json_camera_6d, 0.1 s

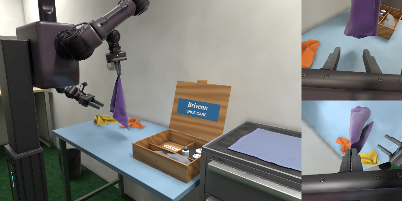R -186 -162 1258, 11 91 41, -95 21 -22, 2. L -322 35 1362, 90 43 -9, -20 23 -95, 49. Base. Camera 523, 0 -98 -21
{"right": {"position": [-0.186, -0.162, 1.258], "rotation": [0.290, 0.361, -0.886, -0.951, 0.212, -0.225], "gripper": 0.002}, "left": {"position": [-0.322, 0.035, 1.362], "rotation": [0.387, -0.873, -0.296, -0.204, 0.232, -0.951], "gripper": 0.049}, "base": [0.000, 0.000, 0.000]}

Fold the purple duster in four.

{"right": {"position": [-0.187, -0.162, 1.259], "rotation": [0.232, 0.364, -0.902, -0.965, 0.200, -0.168], "gripper": 0.000}, "left": {"position": [-0.316, 0.036, 1.347], "rotation": [0.369, -0.892, -0.259, -0.109, 0.236, -0.966], "gripper": 0.045}, "base": [0.000, 0.000, 0.000]}
